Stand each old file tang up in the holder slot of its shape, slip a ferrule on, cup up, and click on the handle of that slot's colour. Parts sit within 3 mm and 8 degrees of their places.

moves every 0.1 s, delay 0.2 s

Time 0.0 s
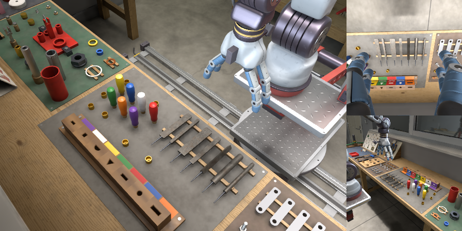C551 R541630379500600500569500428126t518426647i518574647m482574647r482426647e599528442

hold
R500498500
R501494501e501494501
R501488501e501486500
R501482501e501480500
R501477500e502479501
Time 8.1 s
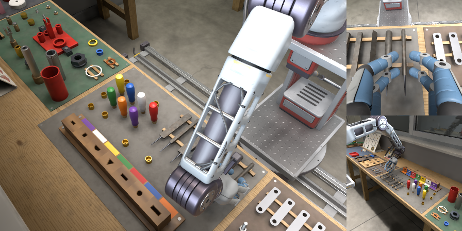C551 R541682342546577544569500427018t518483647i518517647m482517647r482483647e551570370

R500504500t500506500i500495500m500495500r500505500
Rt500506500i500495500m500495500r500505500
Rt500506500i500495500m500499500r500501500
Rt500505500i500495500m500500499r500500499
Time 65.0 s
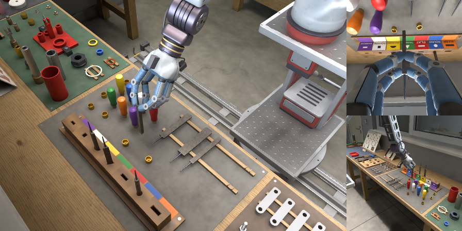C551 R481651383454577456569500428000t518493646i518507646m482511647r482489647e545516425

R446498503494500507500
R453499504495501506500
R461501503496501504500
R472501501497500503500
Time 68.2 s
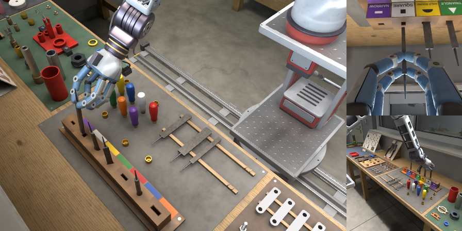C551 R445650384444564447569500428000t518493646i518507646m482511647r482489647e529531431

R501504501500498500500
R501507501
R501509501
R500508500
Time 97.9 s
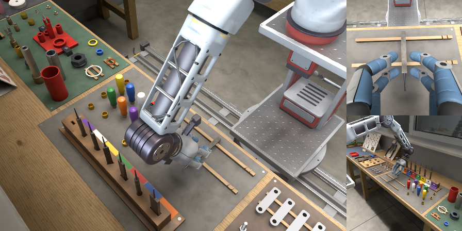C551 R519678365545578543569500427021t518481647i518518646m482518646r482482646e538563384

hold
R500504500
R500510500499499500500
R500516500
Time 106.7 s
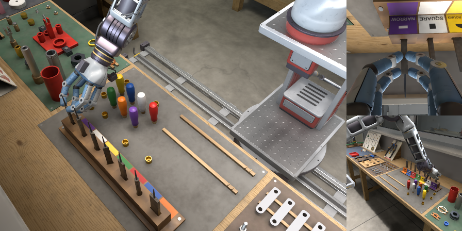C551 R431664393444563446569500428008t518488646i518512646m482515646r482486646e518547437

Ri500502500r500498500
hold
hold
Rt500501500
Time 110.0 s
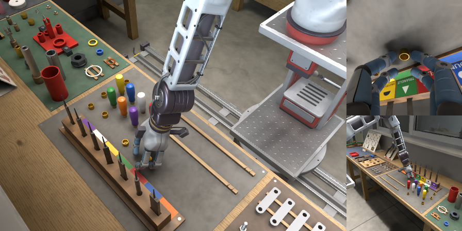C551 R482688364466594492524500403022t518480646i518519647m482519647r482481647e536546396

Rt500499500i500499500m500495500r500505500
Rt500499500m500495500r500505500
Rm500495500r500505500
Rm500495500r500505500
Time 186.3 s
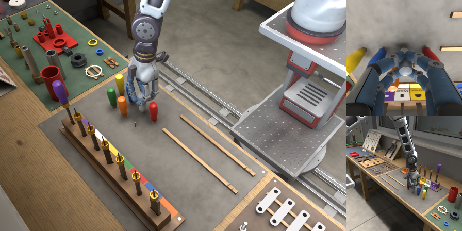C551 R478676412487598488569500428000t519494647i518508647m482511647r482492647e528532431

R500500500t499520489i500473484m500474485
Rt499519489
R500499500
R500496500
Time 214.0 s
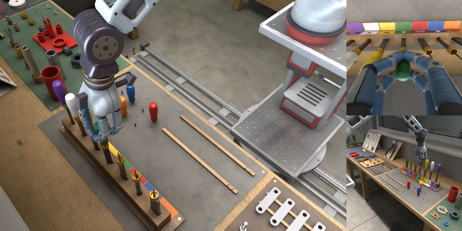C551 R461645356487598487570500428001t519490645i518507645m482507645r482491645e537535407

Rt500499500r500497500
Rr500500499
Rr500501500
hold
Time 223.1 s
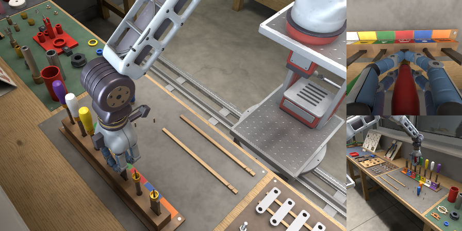C551 R472658345495600495570500428000t519494646i518507646m482507646r482493646e536546396

R500473500496500504500
R500481500497500503500
R499490500t500509495i500488494m500488494r500512494
R501495500t500515492i500480489m500480489r500520489
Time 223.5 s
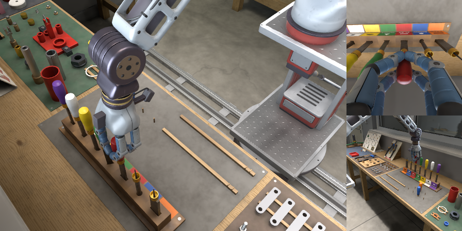C551 R472645345487598488570500428000t519494646i518508646m482507646r482493646e542533402

R500499500t499518490i500475486m500476486r500524486
Rt499519489i500473484m500474484r500526484
Rt499521488i500470482m500472482r500528482
hold
Rr500528483
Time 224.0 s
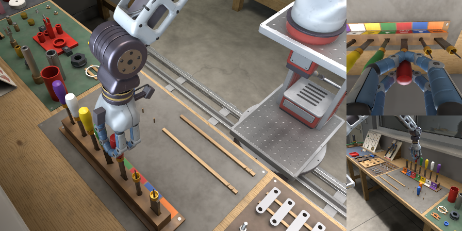C551 R472644346487598488570500428000t519497645i518506645m482505645r482495645e543532402

R500501500m500471483
R500503500
R500506499m500471482
R500508499m500472482
R499507499t500512493i500479489m500481489r500519489
R499504500t500496499i500498498m500500498r500500498
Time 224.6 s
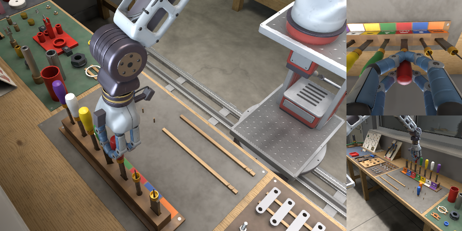C551 R472645345487598488570500428000t519497645i518506645m482505645r482495645e542533401

R500502500t500485501i500512501m500513501r500487501
Rt499485501i500514501m500515501r500486501
Rt499488501i500513502m500512502r500487502
Rt500496501i500506501r500494501
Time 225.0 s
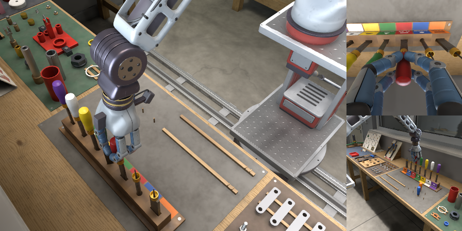C551 R472647345487598488570500428008t519487646i518511645m482511645r482489645e542534401

hold
hold
hold
hold
R500494500
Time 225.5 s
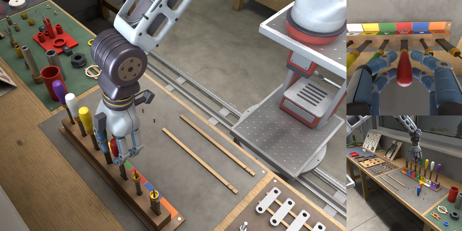C551 R472647345487598487570500428024t519480647i518520647m482519647r482480646e542534401

R500487500
R500476500
R499468502t500501500i500499500m500499500r500501500
R499467512
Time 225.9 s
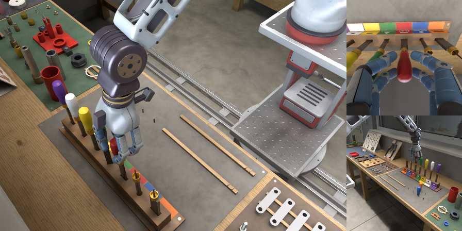C551 R472644345487598487570500428024t519480647i518520647m482520647r482480646e542533402

R499475525
R499489540
R498502551
R498511557
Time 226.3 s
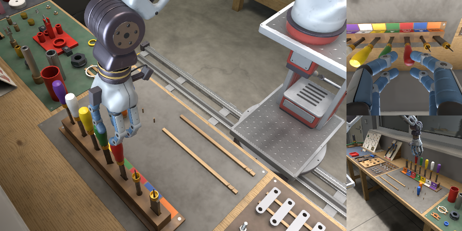C551 R472632351487598487570500428022t519481647i518519647m482519647r482481646e546525407

R498516557
R498520556
R499523555
R499524554
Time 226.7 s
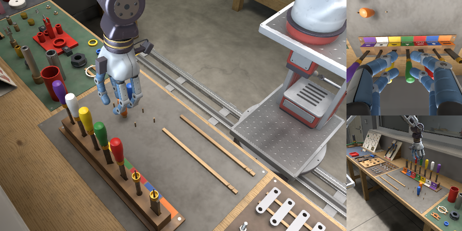C551 R471635374487598487570500428022t519481647i518519647m482519647r482481646e545519418

R498525554
R498527553
R499529551
R499533546
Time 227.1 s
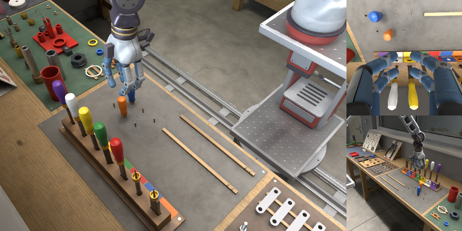C551 R470646398487598487570500428022t519481647i518519647m482519647r482481646e541519429

R499534540
R500528527
R500518515
R500509506
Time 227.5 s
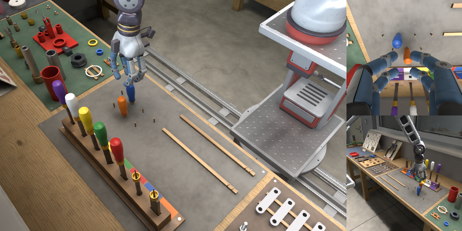C551 R469660418487598487570500428022t519481647i518519647m482519647r482481646e533524438

hold
hold
R500500500
R500501500
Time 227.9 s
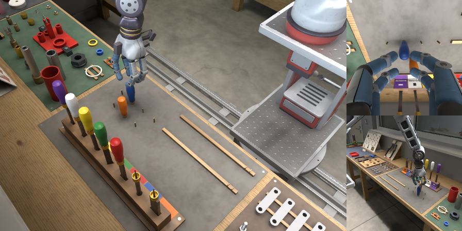C551 R469665422487598488570500428022t519481647i518519647m482519647r482481646e530527440

R500506500
R500512500500501500500
R500521500
R500526500t500503500i500498500m500498500r500501500
R501521500t500506500i500495500m500495500r500504500
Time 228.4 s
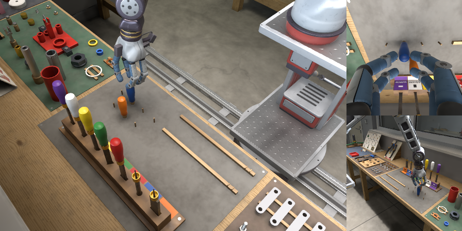C551 R469667422487598488569500428022t519481647i518519647m482519647r482481646e529529439

R501512501t500506500i500495500m500495500r500504500
R500505501t500506500i500495500m500495500r500504500
R499502500t500506500i500495500m500495500r500504500
Rt500506500i500495500m500495500r500504500
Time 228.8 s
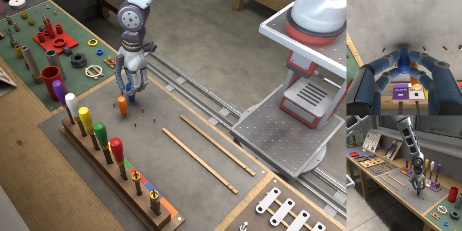C551 R469676422487598488569500428013t519486647i518515647m482515647r482484646e525534439

Rt500506500i500495500m500495500r500504500
Ri500495500m500495500r500505500
Ri500494500m500500499
Rm500501499r500502500
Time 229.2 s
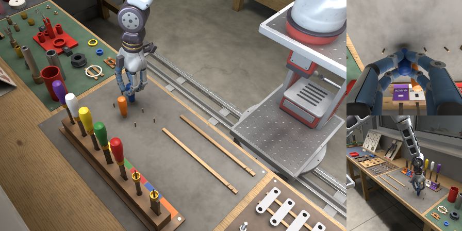C551 R469676422487598488569500428000t519493647i518510647m482510647r482488646e525535439

Rt500510495i500488494m500487494r500511495
Rt500518490i500477486m500475487r500522488
Rt499521488i500473483m500472485r500525485
Ri500473483r500524486
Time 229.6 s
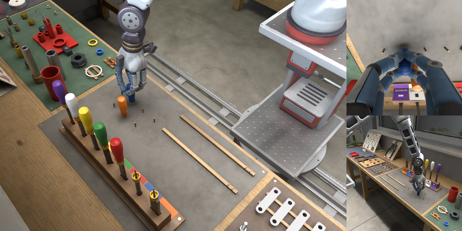C551 R469676422487598488569500428000t519495647i518507647m482508646r482491646e525535439

Ri500472483m500475486
R500499500t499520488i500472482m500475484r500525485
R500495500t499521488i500471482m500474484r500526485
R500489499i500471481r500526484
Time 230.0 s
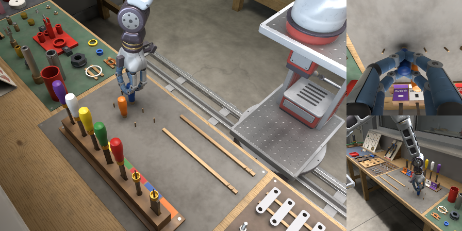C551 R469676422487598488569500428000t519496646i518506646m482504645r482493645e525535439

R502478493t499522487i500470481m500473483r500527484
R504468485i500470480r500527483
R506462472
R509462461
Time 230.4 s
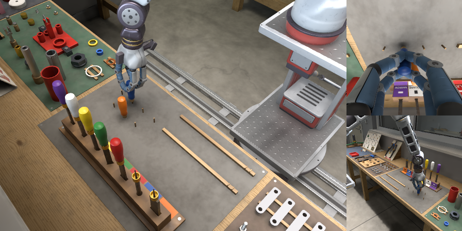C551 R469671421487598488569500428000t519497646i518506646m482504645r482493645e527531439

R511465453
R512468450
R512471448
R512472447
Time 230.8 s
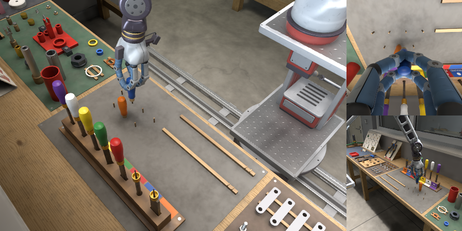C551 R473655406486598488569501428000t519497646i518506646m482503645r482493645e538521431

R511473446
R511474445
R510476445
R509477444
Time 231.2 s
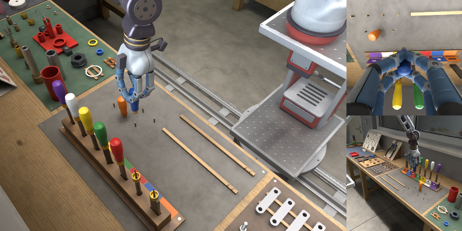C551 R479643383487598488569501428000t519497646i518506646m482503645r482493645e547516421

R508478443
R507480443
R503483445
R500488448
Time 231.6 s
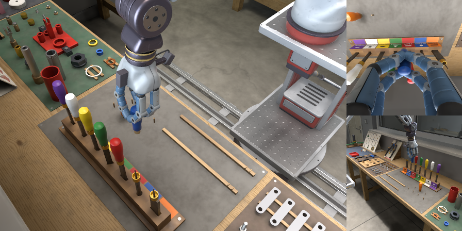C551 R483633358487598488569501428000t519497646i518506646m482503645r482493645e552517411

R497493461
R496498476
R497500489
hold
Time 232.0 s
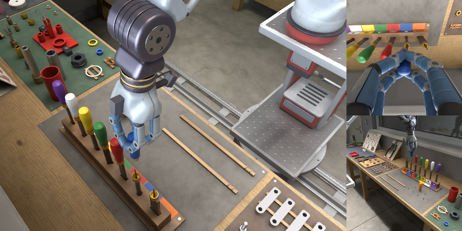C551 R483627336487598488569500428000t519497646i518506646m482503645r482493645e552524400

hold
hold
R500503500
R500507500
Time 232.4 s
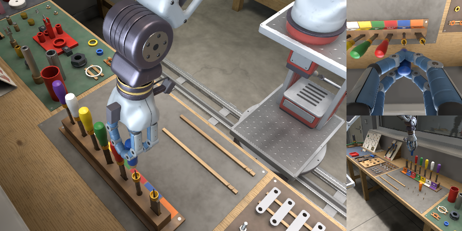C551 R483627334487598488569500428000t519497646i518506646m482503645r482493645e552524399

R501512501
R502515501
R501520501
R499524500
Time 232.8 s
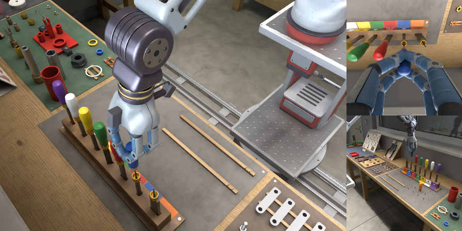C551 R483631334487598488569500428000t519497646i518506646m482503645r482493645e551526399

R498530500502499498500
R498534499504499496500
R498537499505500494500
R499538500506500493500
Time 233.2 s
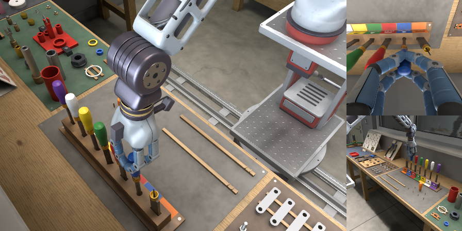C551 R483642334489599490570500428000t519497646i518506646m482503645r482493645e549530396

R499535500506500494500
R500527500504500496500
R500520499502500498500
R500515500
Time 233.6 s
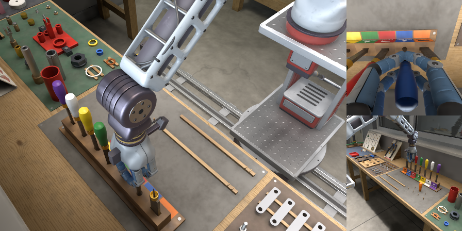C551 R482657334498600498569500428000t519497646i518506646m482503645r482493645e542544391

R500512500
R501515501
R502516501
R502518501t500515491i500478487m500481489r500519489
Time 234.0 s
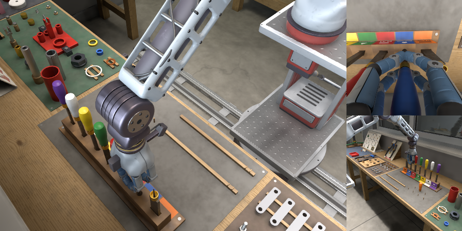C551 R482661334498600498569500428000t519497646i518506646m482503645r482493645e541549389

Rt500508495i500488493m500491495r500509495
R502517502t500501499i500498499m500501500r500499500
R503511503500500500500
R503503503499500501500
R502491502497500503500t500502498i500497498
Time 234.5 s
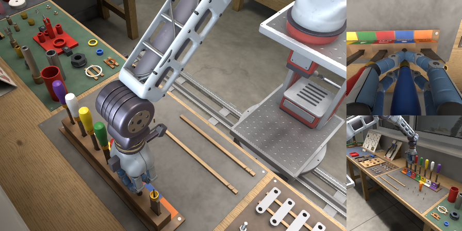C551 R482661334498600498569500428000t519495646i518508646m482505645r482491645e541548389

R501477501495500505500
R501467501495500506500m500498499
R501466501495500505500r500502499
R501473500496500504500
